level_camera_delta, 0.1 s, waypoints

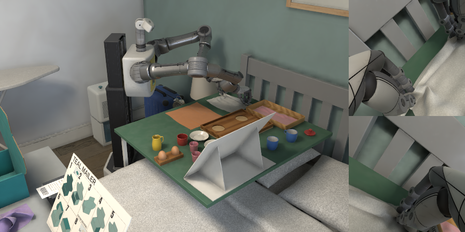R 448 954 2003, 27 95 16, 83 -31 47, 0, tips 17 42 135, 25 54 136, 6 54 136, -11 51 131. L 322 953 2133, 20 98 5, -94 21 -26, 0, tips 18 -46 132, 24 -60 135, 7 -60 134, -11 -57 131. Base. Camera 978, -1 47 88, 100 1 0

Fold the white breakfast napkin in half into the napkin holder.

R495501498499500504501t502518493i498490496m500495498r500501500 L493500495499500503500t500492497i499506498m500502499r500500500 B500500500
